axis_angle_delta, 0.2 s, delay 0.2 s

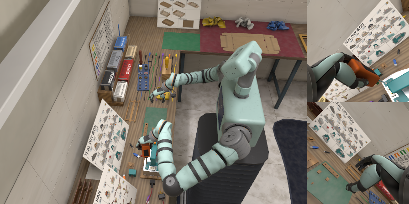R 403 -231 268, 0 0 -100, 100 2 0, 52, tips 13 7 105, 20 72 105, 5 72 106. L 432 118 279, -1 2 -100, -99 -14 1, 36, tips 14 -14 105, 20 -63 105, 5 -62 105. Base. Camera 283 880 1487, 9 -67 -74, -99 -12 -1

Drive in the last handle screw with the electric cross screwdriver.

right position: 0.0 0.0 0.0; thumb: 0.0 0.0 0.0; index: 0.0 0.0 0.0; middle: 0.0 0.0 0.0
left position: 0.6 -1.2 0.3; rotation: -0.02 -0.01 -1.00 16.2; gripper: 2.1; thumb: 0.2 -2.6 -0.7; index: -0.1 1.2 -0.3; middle: -0.1 1.4 -0.5
base: 0.0 0.0 0.0
